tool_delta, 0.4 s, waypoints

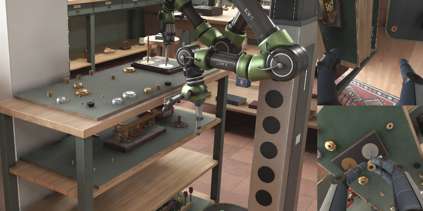R 49 409 2219, 1 100 -2, 43 -2 -90, 8, tips 0 -13 145, 12 11 147, -12 13 147. L 99 573 1600, -31 92 23, 74 39 -55, 126, tips 0 75 145, 12 -74 147, -12 -74 147. Base. Camera 565, 1 31 95, 100 -3 0

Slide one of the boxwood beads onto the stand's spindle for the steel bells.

R499499538500500500492t500506498i500496498m500494498 L500500500 B500500500
